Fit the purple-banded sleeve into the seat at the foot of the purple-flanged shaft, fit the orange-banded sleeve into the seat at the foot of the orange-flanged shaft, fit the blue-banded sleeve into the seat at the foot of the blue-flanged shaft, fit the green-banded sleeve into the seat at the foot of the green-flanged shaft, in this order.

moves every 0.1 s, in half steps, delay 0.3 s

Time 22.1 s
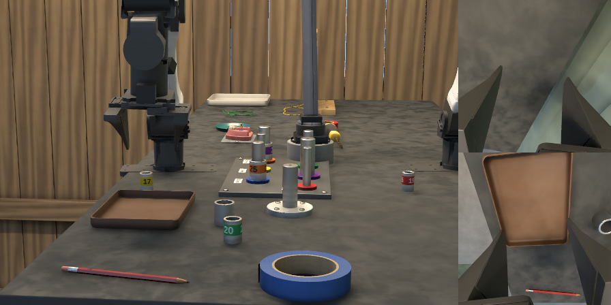C511 R469560554501600502600499500075 L618561554499600501600501500075

hold
R508500511498496499500
R518500527496492498497
R532498555495486497500
R547498578493478496500
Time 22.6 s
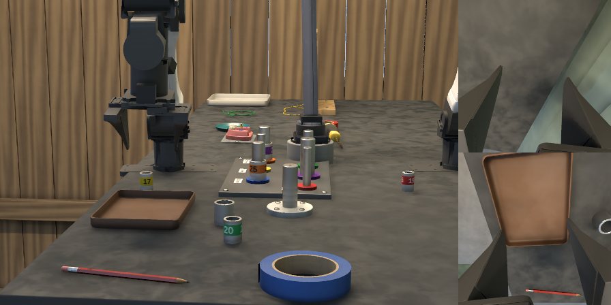C511 R470560554501600501600499501075 L618561554499600501600501500075

R558498597491474495500
R558500606488474496495
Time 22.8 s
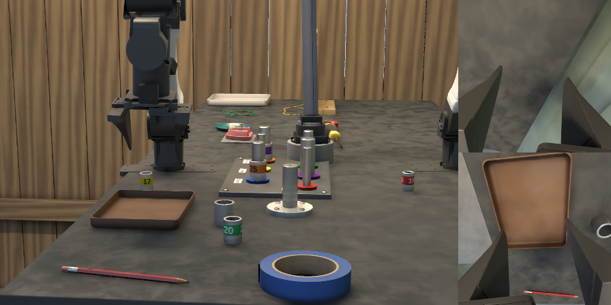C511 R473560560502600500600498505072 L618561554499600501600501500075

R558502611488474496500
R556502610491474495500
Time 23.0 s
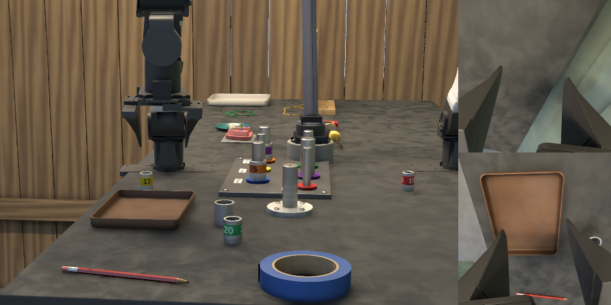C511 R477560566503600499599498511072 L618561554499600501600501500075

R558502611491472495500
R556502610490472497496
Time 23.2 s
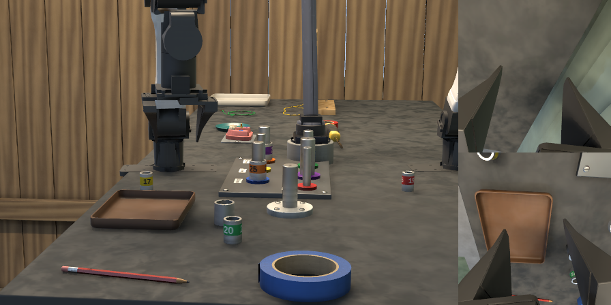C511 R482559575504600495598497519067 L618561554499600501600501500075

R556502610490472497500
R555502612490472497500
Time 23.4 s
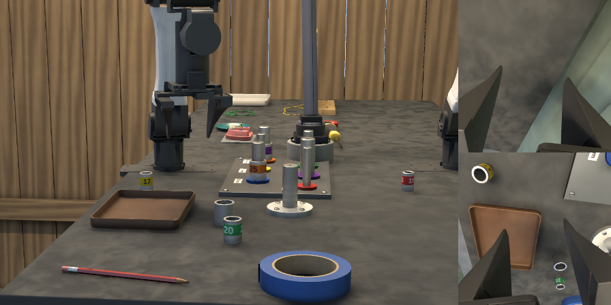C511 R488559587506600493596497529063 L618561554499600501600501500075

R555502612490472497500
R556500610488472496495
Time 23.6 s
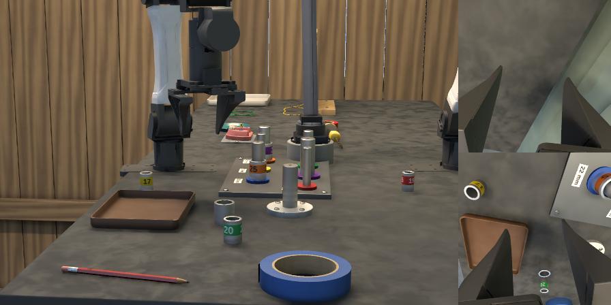C511 R493559596507599491593497536063 L618561554499600501600501500075

R554500609488472496500
R554500609490472497500
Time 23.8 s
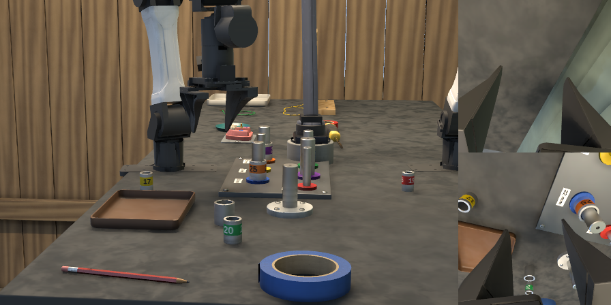C511 R499559606509599489590497544058 L618561554499600501600501500075

R558500609490470497500
R564498607488470496496
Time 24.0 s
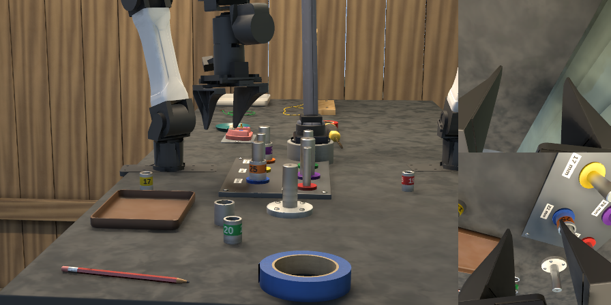C511 R502559613511599487587497549058 L618561554499600501600501500075

R559498605489472494500
R551500601491474495500
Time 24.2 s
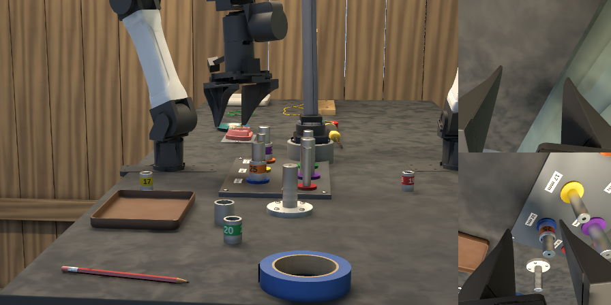C511 R510559624514598485581498558054 L618561554499600501600501500075

R538506583492480498500
R522514557495486502500
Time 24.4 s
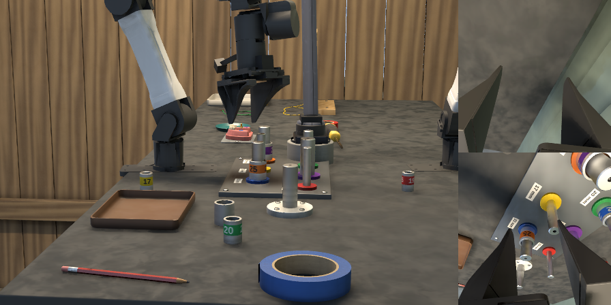C511 R515559633517597483576499565054 L618561554499600501600501500075

R509516530
hold
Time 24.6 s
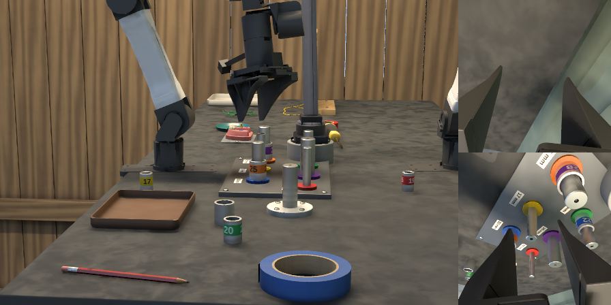C511 R518560640518597482572500569054 L618561554499600501600501500075

hold
R500504500
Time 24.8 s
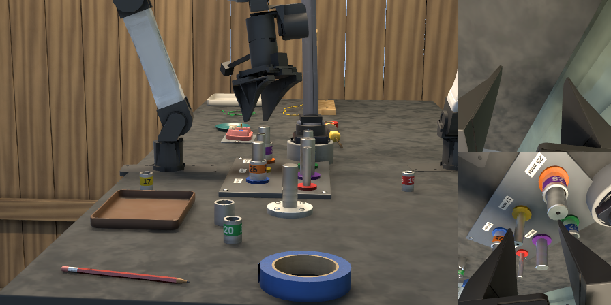C511 R519560642518597482571500571054 L618561554499600501600501500075

hold
R507498508502500496500
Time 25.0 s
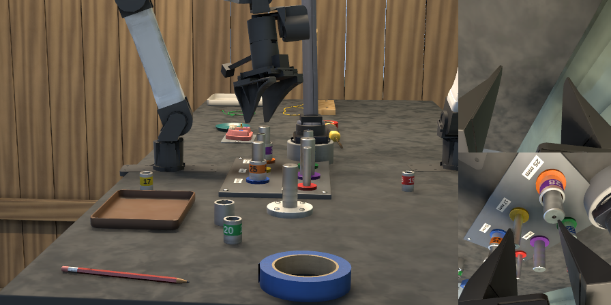C511 R519561642518597482571500571054 L618561554499600501600501500075

R521490520506500492500
R526506527510500489500
R525540526510500489500
R517570520
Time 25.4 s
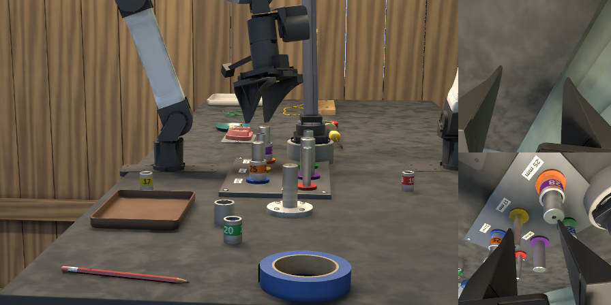C511 R519561643519597482571499571054 L618561554499600501600501500075

R506586510
R502576505
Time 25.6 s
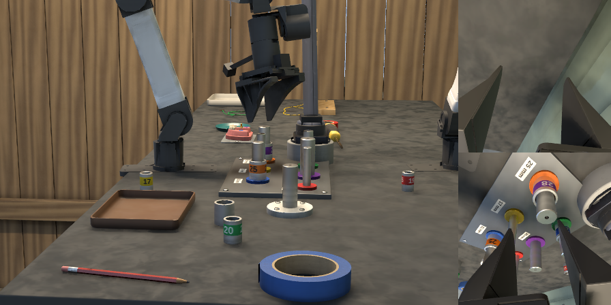C511 R522561645522596485570495571054 L618561554499600501600501500075

R500558504
R498538504
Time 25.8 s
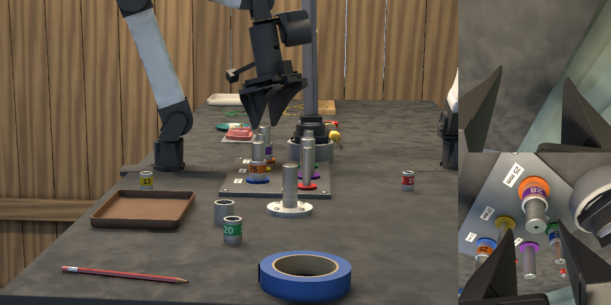C511 R523569647524596486570493571054 L618561554499600501600501500075

hold
hold
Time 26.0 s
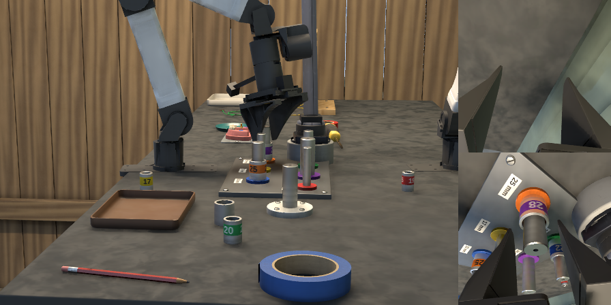C511 R523575647524596486570492571054 L618561554499600501600501500075

hold
R499504502502500501460
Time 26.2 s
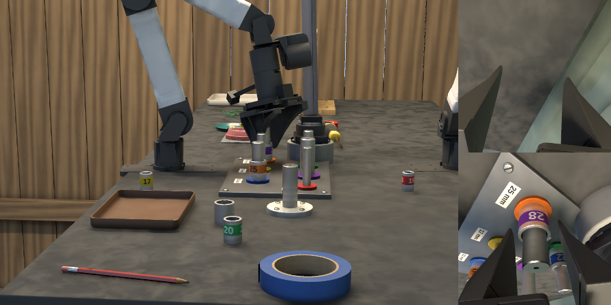C511 R523577647524596487570492571054 L618561554499600501600501500075

R499504502502500501460
R498504504501500503460
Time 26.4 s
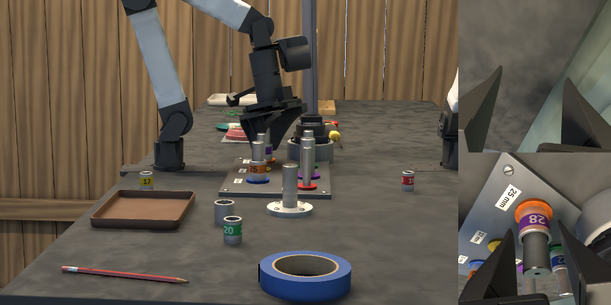C511 R523577647524596487570492571054 L618561554499600501600501500075

R498504504501500503466
hold
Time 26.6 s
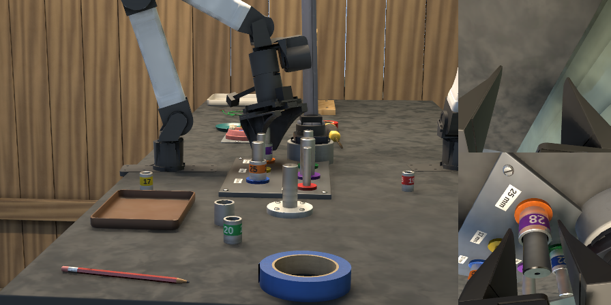C511 R523577647524596487571492570039 L618561554499600501600501500075

R499486502500500500500
R503458504501500498500
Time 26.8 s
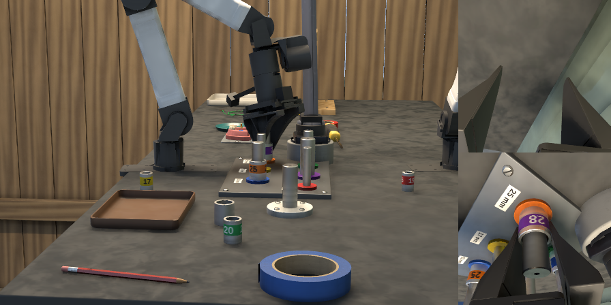C511 R523577647524596487570492571034 L618561554499600501600501500075

R505428503502500496500
R505404503
R503394499
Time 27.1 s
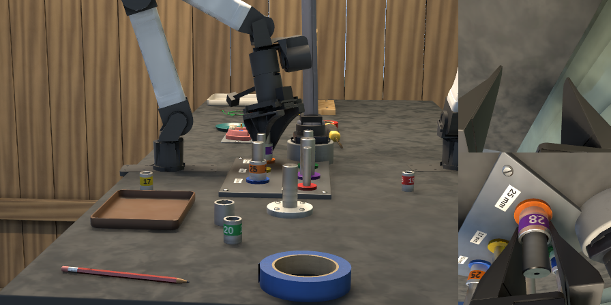C511 R523575647523596487571493570034 L618561554499600501600501500075

R501394494500500500500
R519412467498500499500
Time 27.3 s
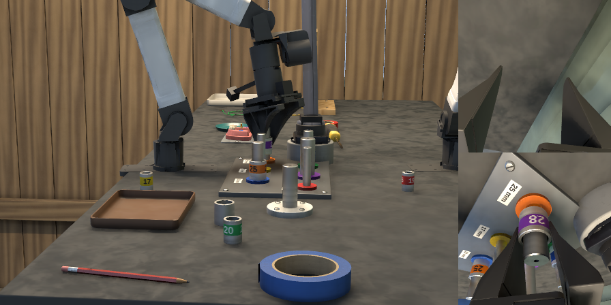C511 R523570647524596487571492570034 L618561554499600501600501500075

R546440434498500495500
R569470401497500494500
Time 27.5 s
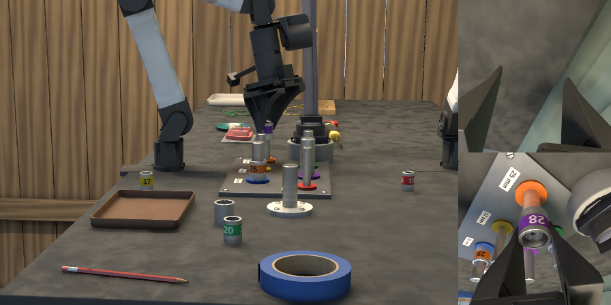C511 R523559647524596487571492570034 L618561554499600501600501500075

R579490386
R582500380497500496500
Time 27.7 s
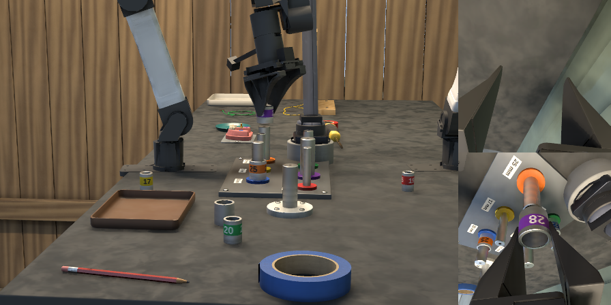C511 R526553642525596486570492570034 L618561554499600501600501500075

R580504379497500496500
R567508393
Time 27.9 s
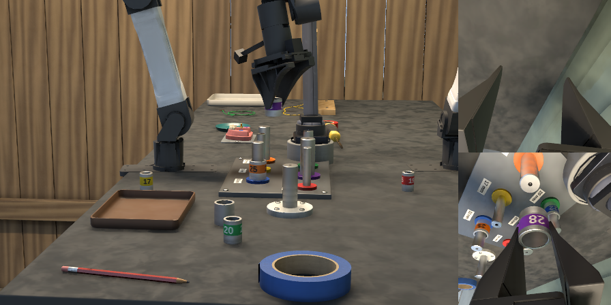C511 R532552633526596485570492571034 L618561554499600501600501500075

R545514413496500498500
R521518441
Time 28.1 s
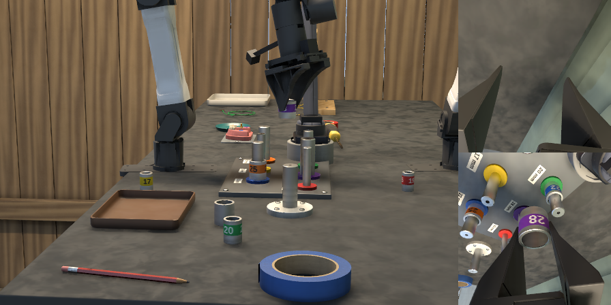C511 R539553623526595485570492571034 L618561554499600501600501500075

R504518466
R500510482500500500500
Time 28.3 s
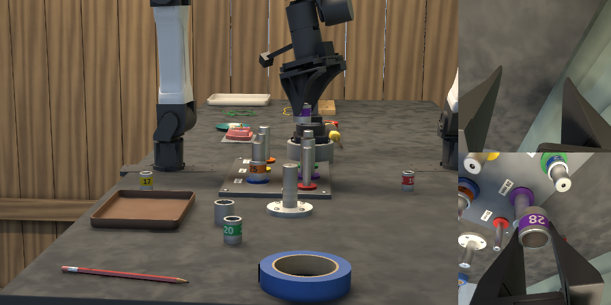C511 R543554615527595484570492571034 L618561554499600501600501500075

hold
hold
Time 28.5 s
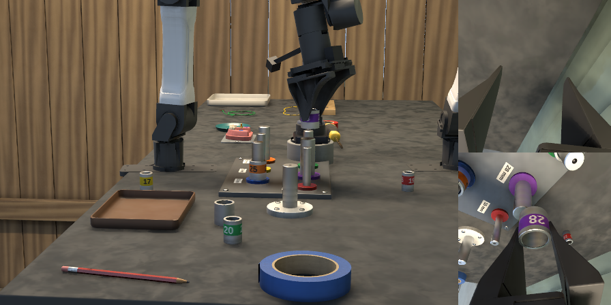C511 R544556611526595483570493571034 L618561554499600501600501500075

hold
R501502498
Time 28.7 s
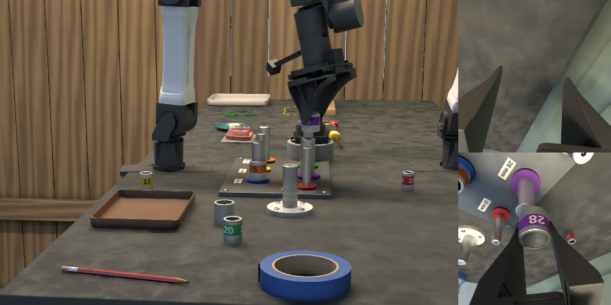C511 R544557610526595484570493571034 L618561554499600501600501500075

R498502495499500497500
R497504494
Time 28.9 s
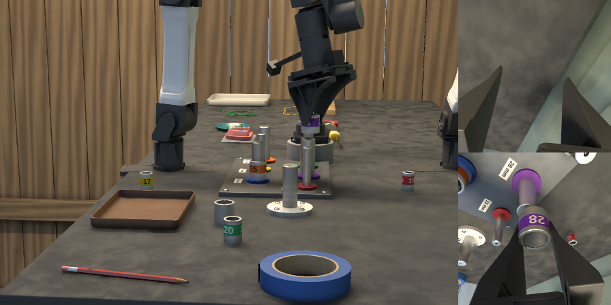C511 R544557610526595484570493571034 L618561554499600501600501500075

R495504493
R497500494500500496500
R498502495
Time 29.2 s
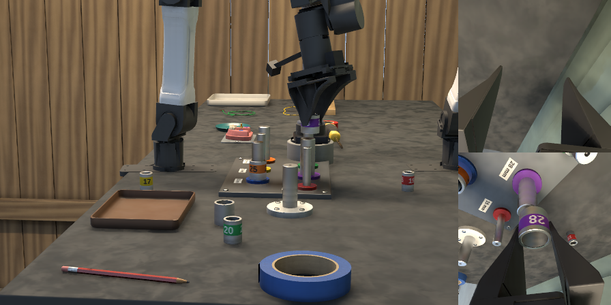C511 R543558610526595483570494571034 L618561554499600501600501500075

R502506496
R502512496
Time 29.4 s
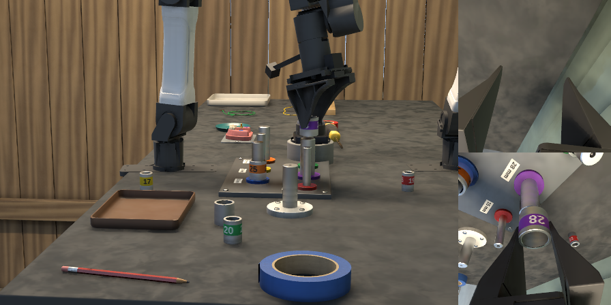C511 R542558609526595484570493571034 L618561554499600501600501500075

R504514497
R503510499
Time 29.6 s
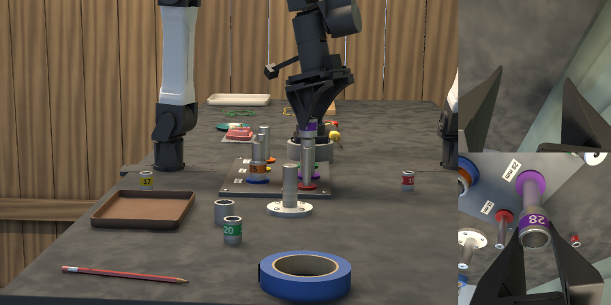C511 R542559609526595484570493571034 L618561554499600501600501500075

hold
hold
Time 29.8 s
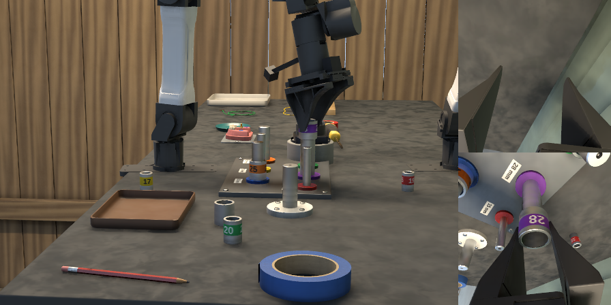C511 R542560609526595483570493571034 L618561554499600501600501500075

hold
R503516499500500500500
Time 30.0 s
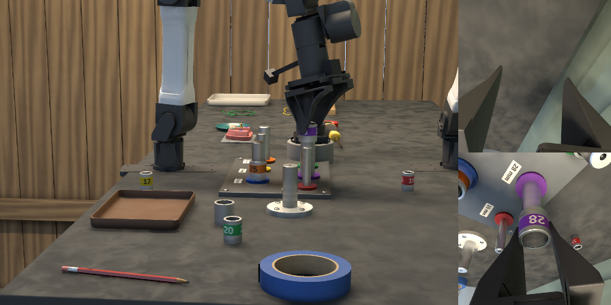C511 R542561609526595483570493571034 L618561554499600501600501500075

R502534496
R502552496
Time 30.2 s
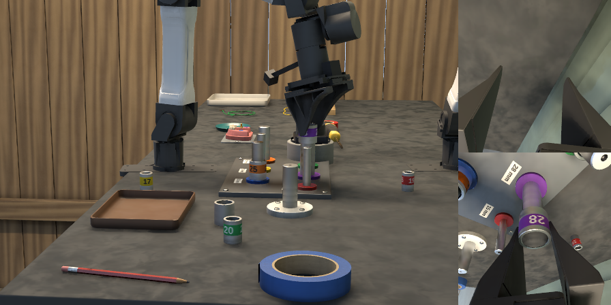C511 R542561609526595483570493571034 L618561554499600501600501500075

R503560499
R503568499
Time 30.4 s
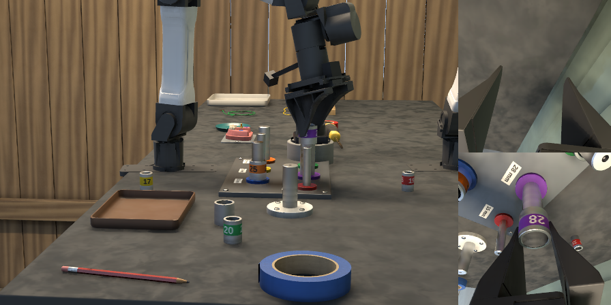C511 R542563609526595484570493571034 L618561554499600501600501500075

R504576497
R504574497
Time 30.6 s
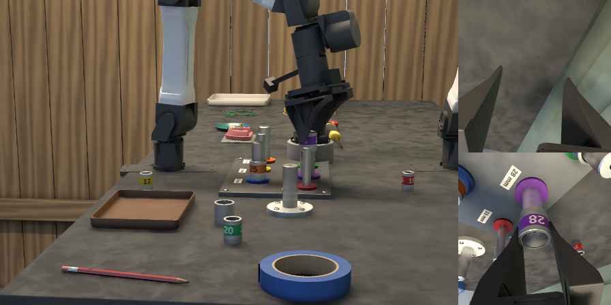C511 R542567609527595483570493571034 L618561554499600501600501500075

R504568497
R504554497
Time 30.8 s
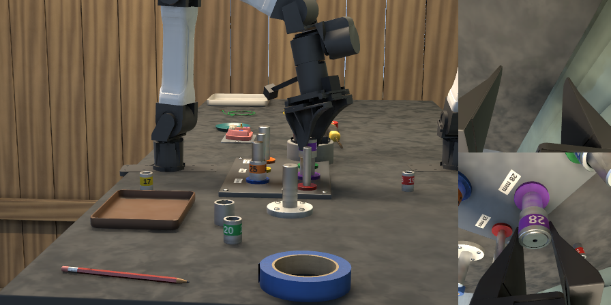C511 R542571609527595483570493571034 L618561554499600501600501500075

hold
hold
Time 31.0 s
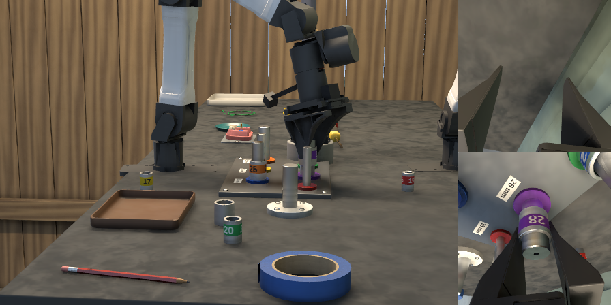C511 R542575609527595483570493571034 L618561554499600501600501500075

hold
R506498497501500498500
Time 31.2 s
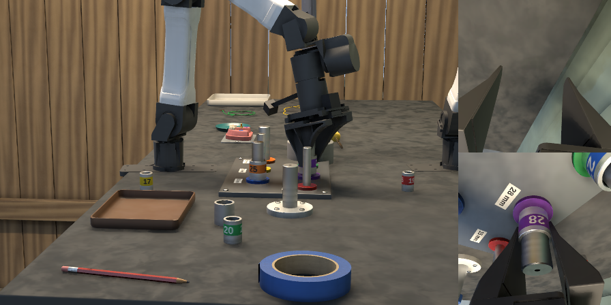C511 R543577609526595483570493571034 L618561554499600501600501500075

R507484495499500497500
R507482495
hold
R505500498
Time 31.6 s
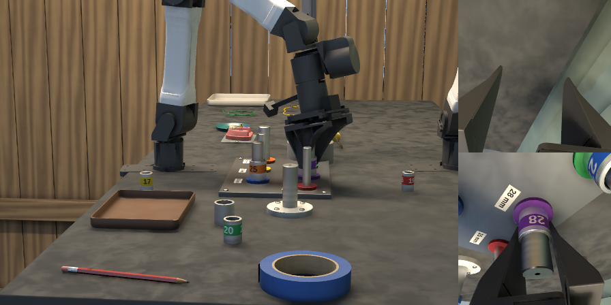C511 R542577609527595483570493571034 L618561554499600501600501500075

R505512498499500497500
R506504497
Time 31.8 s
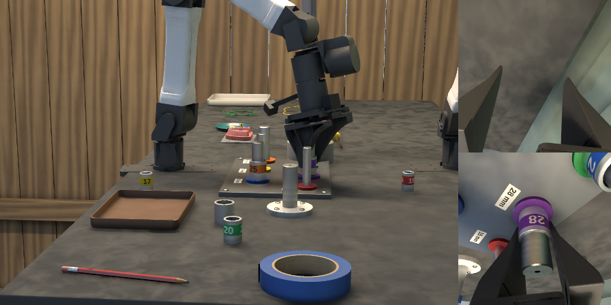C511 R542576609526595483570493571034 L618561554499600501600501500075

R506492497
R505506496
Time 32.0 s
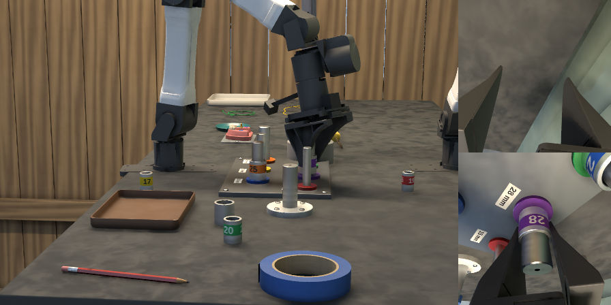C511 R543577609526595483570493571034 L618561554499600501600501500075

R504526497
R504528500
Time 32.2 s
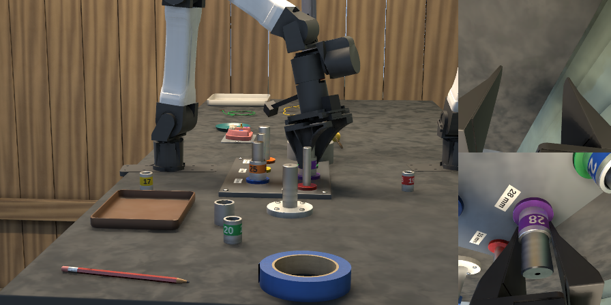C511 R542577609526595483570493571034 L618561554499600501600501500075

hold
R504528497500500500500
hold
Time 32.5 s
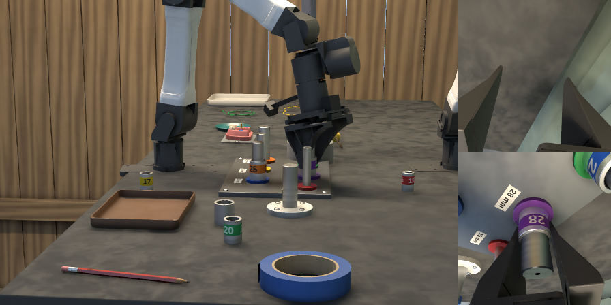C511 R543577609527595483570493571034 L618561554499600501600501500075

hold
R502510496
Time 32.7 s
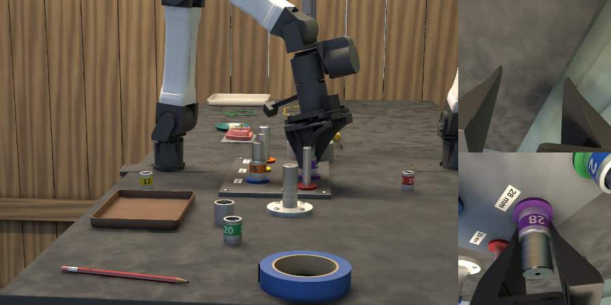C511 R543577609527595483570493571034 L618561554499600501600501500075

R503498495501500498519
R502494496
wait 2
